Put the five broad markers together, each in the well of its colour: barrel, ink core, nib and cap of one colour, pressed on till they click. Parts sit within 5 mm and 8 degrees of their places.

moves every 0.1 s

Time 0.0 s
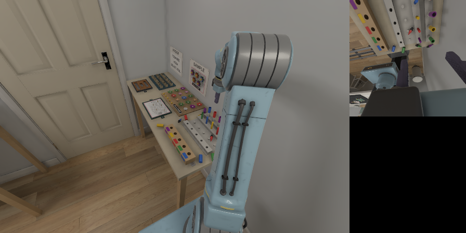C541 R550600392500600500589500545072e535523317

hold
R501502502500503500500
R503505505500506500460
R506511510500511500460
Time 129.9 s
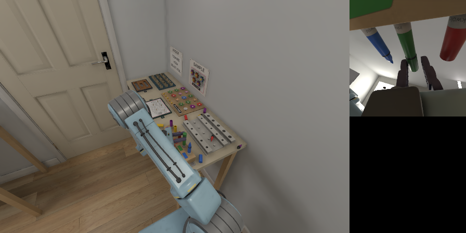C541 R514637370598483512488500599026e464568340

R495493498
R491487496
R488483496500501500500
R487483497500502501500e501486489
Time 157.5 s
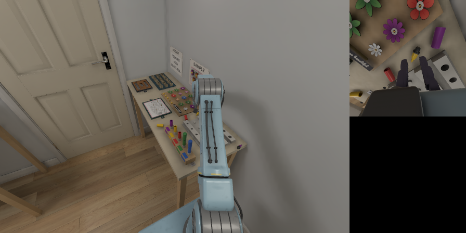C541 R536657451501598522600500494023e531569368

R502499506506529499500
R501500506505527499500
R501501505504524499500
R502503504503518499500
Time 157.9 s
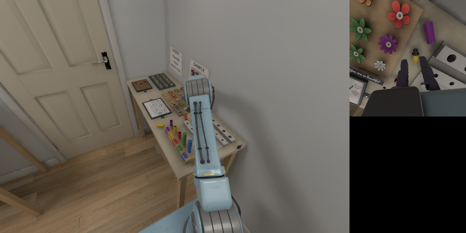C541 R537658453512596526590500457023e521570368

R501503502503512499500
R501503501502507499500
R500503500500503499500
R500503500
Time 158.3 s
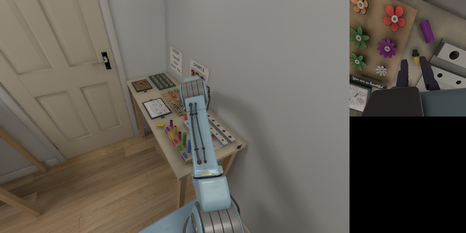C541 R538659453516595526586500449023e518572368

R500501500500501500500
hold
hold
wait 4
R501505496
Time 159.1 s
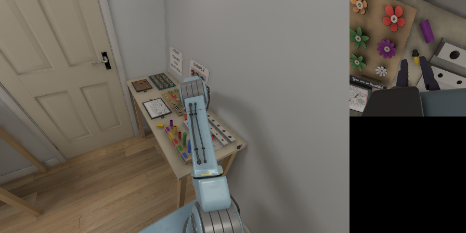C541 R538659453516595526586500449023e518572368

R503510492500501500500
R502515493
R501517497500501500500
R500515499
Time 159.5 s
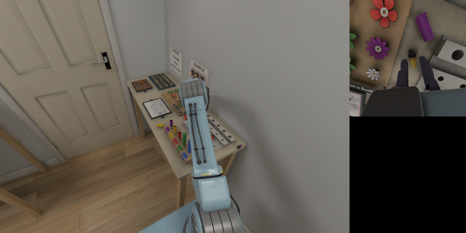C541 R538665451516595526585500448023e517573369

R500508500
R501503499
R503501499
R503500499
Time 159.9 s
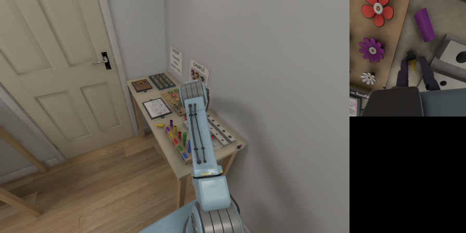C541 R539667450516595526585500447023e518574370

hold
hold
R500500500500500500485
hold
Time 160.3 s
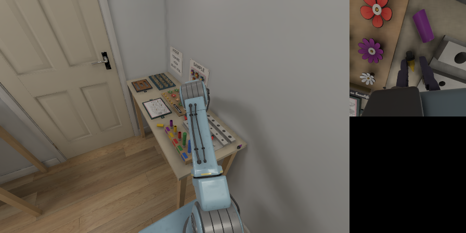C541 R539667450516595526585500447021e518574370

hold
hold
hold
hold
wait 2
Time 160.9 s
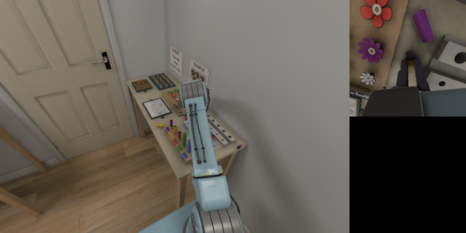C541 R539667450516595526585500447012e518574370

R495494497
R490487494
R485481490498501501500
R483479486495502503500
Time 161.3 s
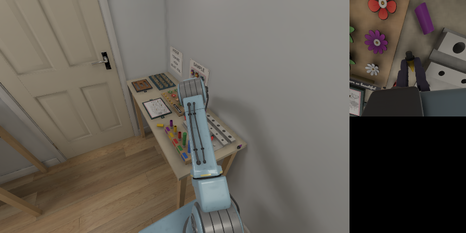C541 R535662448516595525585500447012e515570367

R480478479490504507500
R478479472485505510500
R478480467480507514500
R478481463477509517500
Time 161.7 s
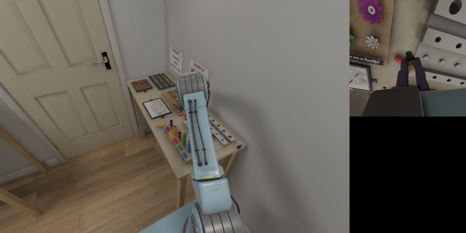C541 R526653437503600505580500440012e516563363

R478483461477509519500
R478484462477509520500
R481486464477509521500
R482487465478510522500
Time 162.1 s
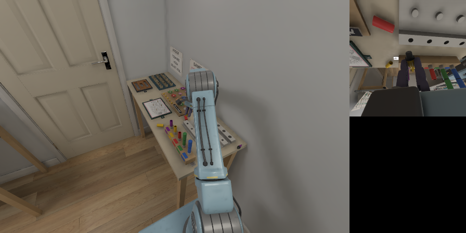C541 R517646421474593474571500430012e523560362

R481487465479510523500
R481486465480509523500
R482486467481509524500
R483486468482509525500
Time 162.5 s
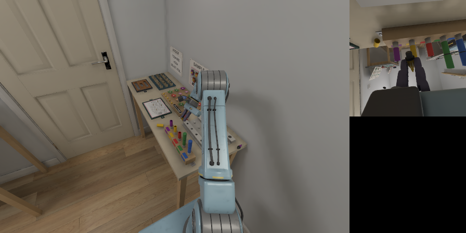C541 R509640406442568456561500421012e532559361

R484487468482509525500
R484488470484509524500
R487490474487508521500
R490493479490507518500
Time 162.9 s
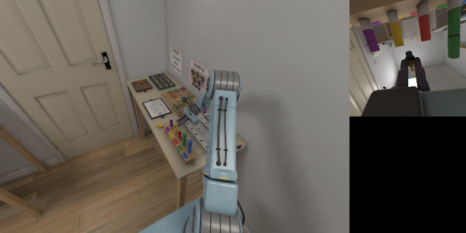C541 R503635393418533453550500413012e541559361

R493498486493504513500
R496501492496502508500
R498502496498501504500
R499502497499501502500
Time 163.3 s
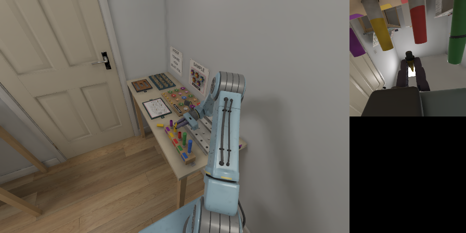C541 R500634389413519455546500411012e545561361

hold
hold
hold
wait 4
R500501507
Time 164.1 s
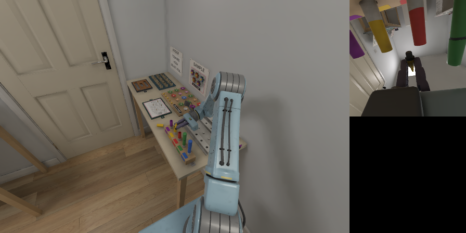C541 R500635389412518455545500411012e545561361

R499502515
R498503519
R498504517
R498503512
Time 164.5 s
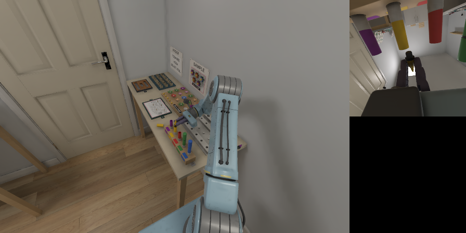C541 R500636396412518455546500411012e545566364

R499503506
R499503502
R500503501
R500504500
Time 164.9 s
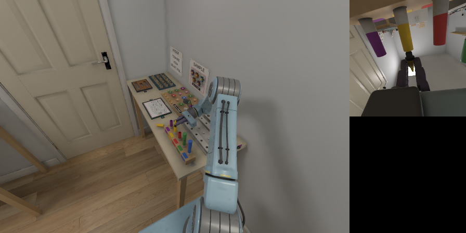C541 R499637397412518455545500411012e544568365

R500505500
R500505500
R500506500
R500507500
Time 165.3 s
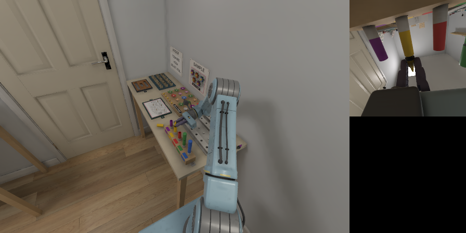C541 R499640397412518455545500411012e544569366

R499508500
R499507499
R500509499
hold
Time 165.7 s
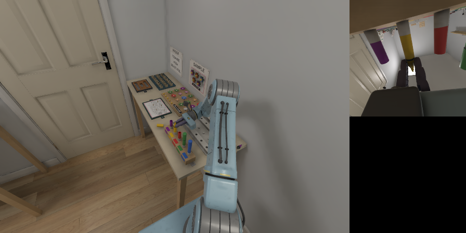C541 R499641397412516455545500411013e545571367

hold
R501503500
R501498500
R501494500
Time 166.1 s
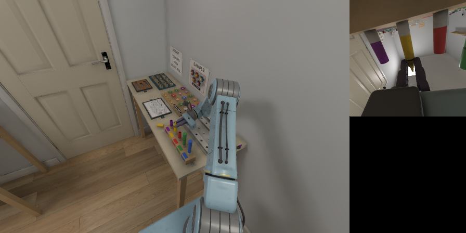C541 R499640397412517455545500411012e545570367

R501491500
R501494500
R500498500500500500500
hold
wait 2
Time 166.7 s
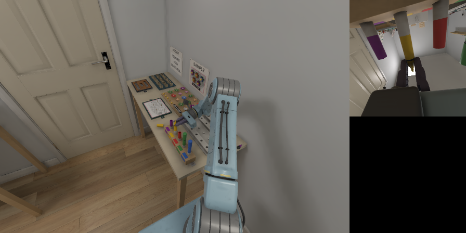C541 R499638397412517455545500411012e545568366

R501504501
R501507501
R500506500
R500503500500500500510
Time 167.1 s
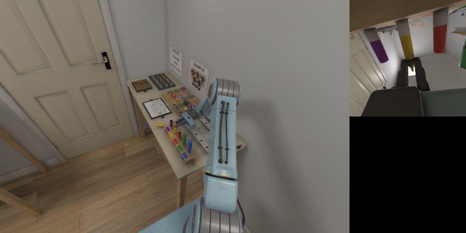C541 R499640397412517455545500411012e545570366

R501501500500500500508
hold
hold
hold
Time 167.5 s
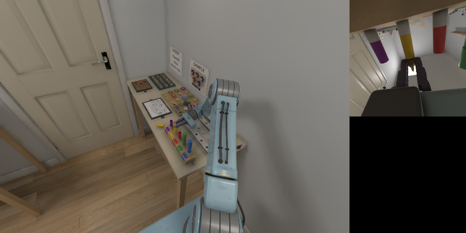C541 R499640397412517455545500411018e545570367

hold
R500499501
R503494503
R506489505
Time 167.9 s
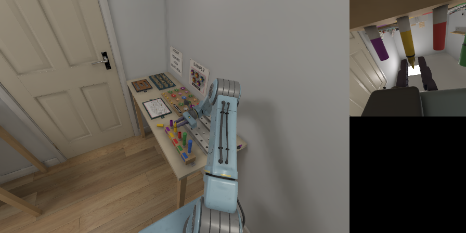C541 R500639398412517455545500411021e545570366

R505485504
R500482502501500499508
R493479500502501497500
R487478500503503494500
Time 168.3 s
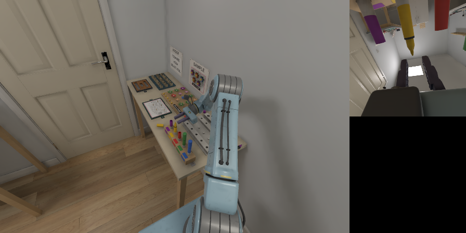C541 R499631399412521457544500410029e544564363

R484483503504504490500
R484491507506506486500
R483500512508508482500
R482508515509510478500e457480486
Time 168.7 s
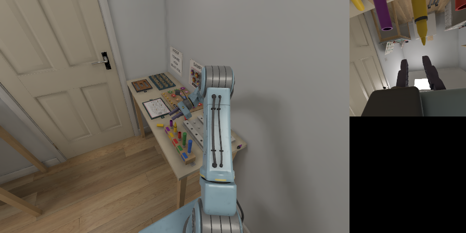C541 R492628402416544469535500406029e532554357

R483516518508511475500
R485521519508511473500
R487525521507511471500
R487528521506511471500
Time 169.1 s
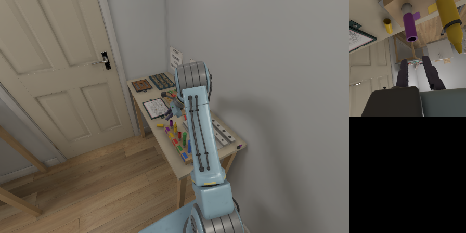C541 R486638411438577487519499402029e513550353

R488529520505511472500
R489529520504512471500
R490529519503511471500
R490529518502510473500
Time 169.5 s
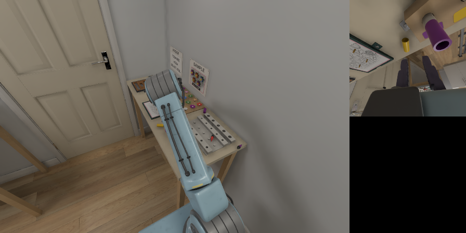C541 R481650419473596499503500400029e492556351

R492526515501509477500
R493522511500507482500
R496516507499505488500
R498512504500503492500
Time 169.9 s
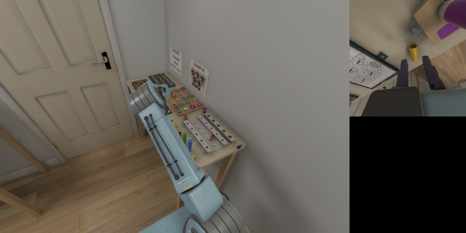C541 R479658424496600500493500400029e477568351

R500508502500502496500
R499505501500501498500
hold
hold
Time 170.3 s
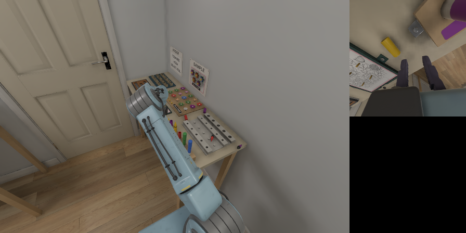C541 R479660424499600500492500400029e475571351

hold
hold
hold
R502497503500497500500
R505493507500494500500
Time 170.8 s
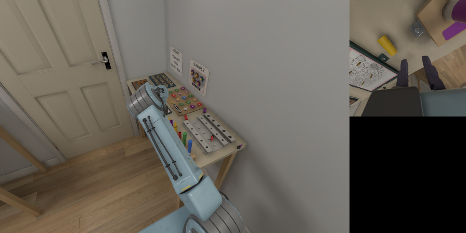C541 R479659425499600500495500400029e475571352

R510492514500490499500
R513494519500486499500
R513498521500484499500
R512501519500485500500
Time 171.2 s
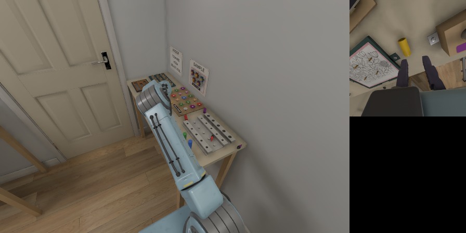C541 R484657433500600500516500401029e481573357

R508505513500490500500
R506506508500494500500
R502505503
R501504502500499500500
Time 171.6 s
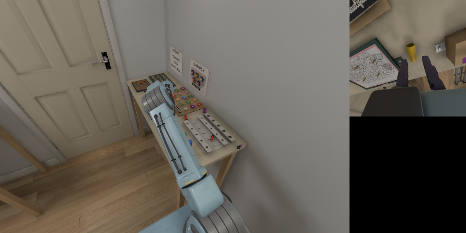C541 R486659436500600500523500403029e485576360

hold
R500501500
hold
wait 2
R499505501
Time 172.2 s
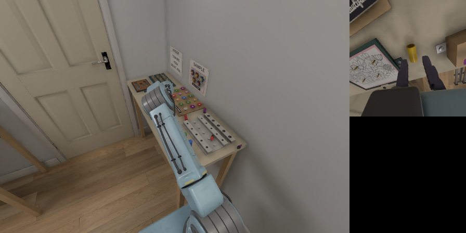C541 R486659436500600500524500403029e485577361

R497511502
R498516502
R499516501
R500512500
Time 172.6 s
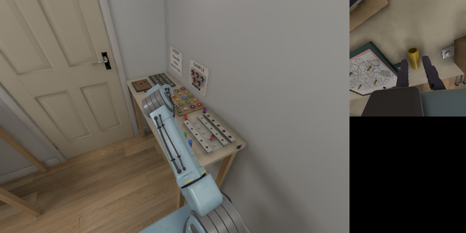C541 R486666437500600500524500403029e484581362

R500507499
R501503498
R500501497
R500500497
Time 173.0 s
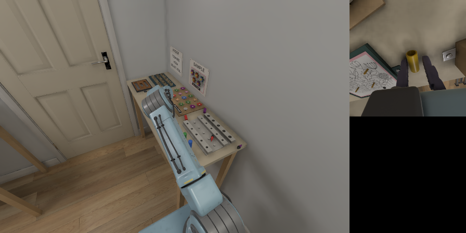C541 R486667436500600500524500403029e484581362

hold
hold
R500500500500501500482
hold
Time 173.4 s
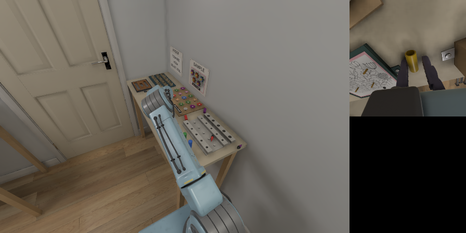C541 R486667435500600500523500403024e484581362

hold
hold
hold
hold
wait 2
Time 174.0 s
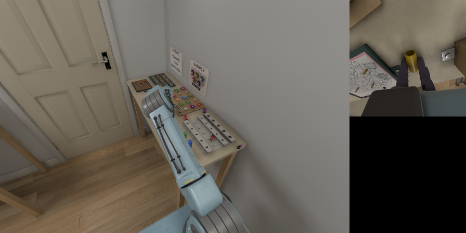C541 R486667435500600500523500403018e484581362

R500492500
R500484499500499502500
R501477495499499506500
R502474491497500510500
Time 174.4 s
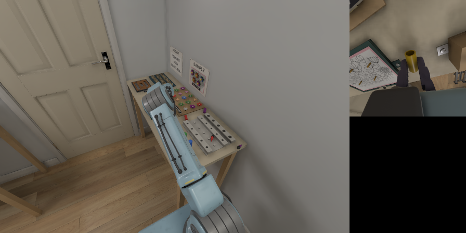C541 R486661435496600500524501403018e486576361

R503471486495500517500
R504470482494499523500
R504471479493499527500
R503474477492498528500
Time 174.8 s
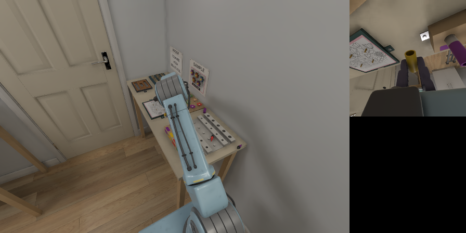C541 R487649427466594492524500403018e500563359

R504476477492498529500
R505478477492499530500
R505479477492499529500
R505480478492498529500
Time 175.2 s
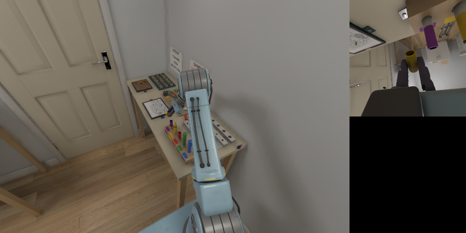C541 R489639417431570482526500403018e518557360

R506480478492498529500
R507480478491499529500
R507481478491499528500
R507483479492498527500
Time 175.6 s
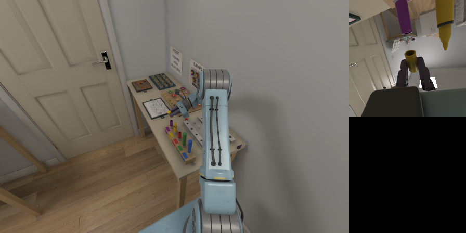C541 R492630408409533474527500404018e534558361

R507487482493499523500
R506491486495499519500
R504495491497499513500
R502499494497499508500e507507503
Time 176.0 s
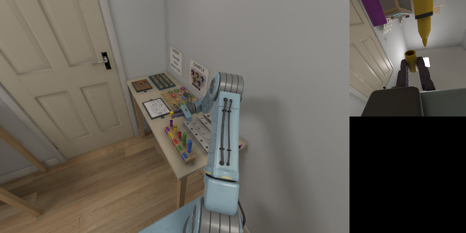C541 R494625402404505471529501404018e545562362

R501501496498500504500
R500502498499500502500
hold
R500501500
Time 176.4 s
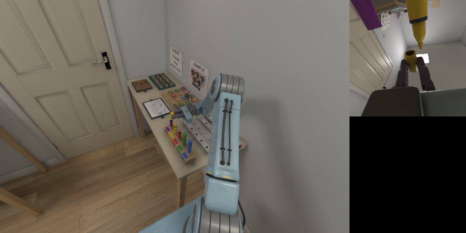C541 R494626401404500471529500404018e546564363

hold
hold
hold
R506502496
R511505492
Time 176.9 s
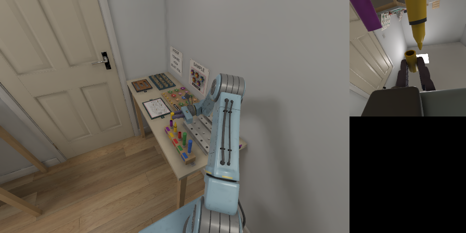C541 R495626400404500471529500404018e546564362

R511510492
R507515495
R504516497
R501513499
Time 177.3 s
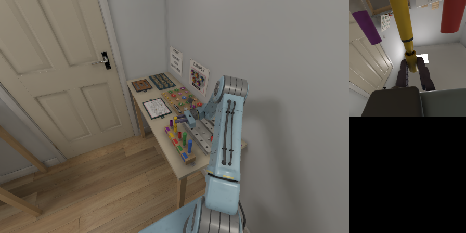C541 R499632397404500471529500404018e549566363

R500510500
R500508500
R500506500
R500506500
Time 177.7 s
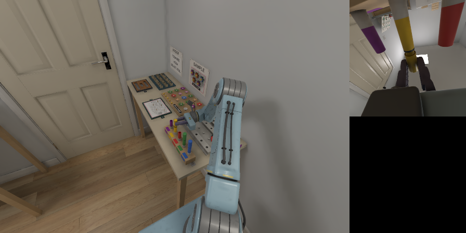C541 R499635397404500471529500404018e549569365

R500507500
R500507500
R500508500
R500510500
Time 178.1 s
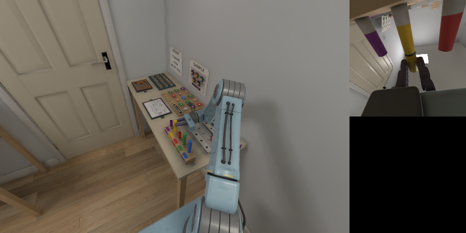C541 R498637398404499471529500404018e550571366

hold
hold
R501502500
R501497500
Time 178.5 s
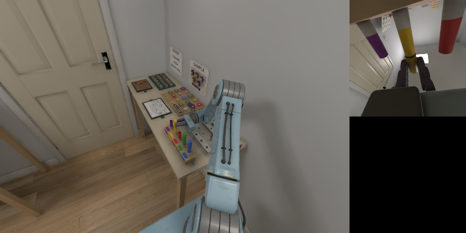C541 R499638398404499471529500404018e550571366

R500493500
R500490500
R501493500
hold
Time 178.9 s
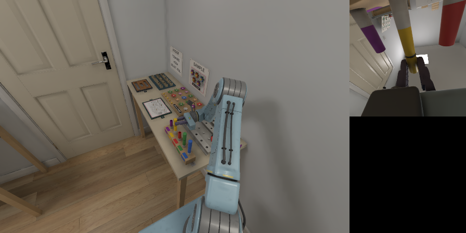C541 R499635397404500471529500404018e549569365

hold
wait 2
R500505500
R500510500
R500509500
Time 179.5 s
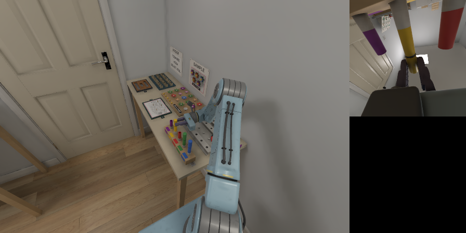C541 R499637397404500471529500404018e550570365

R500504500500500500510
R500501500500500500508
hold
hold
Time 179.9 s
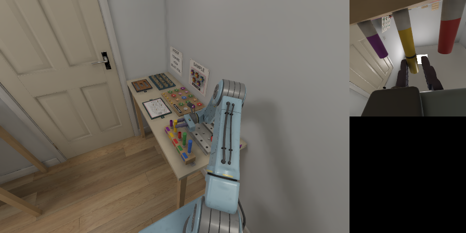C541 R499638397404500471529500404026e550571366

R501498501
R505493503
R509488505
R513485504501500499500
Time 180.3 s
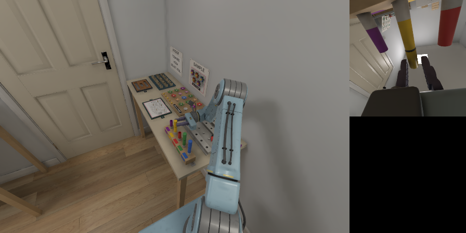C541 R501635399404500471529500404026e551570365

R516485503501499497500
R521490499502498492500
R527497495504497487500
R534504489507495481500
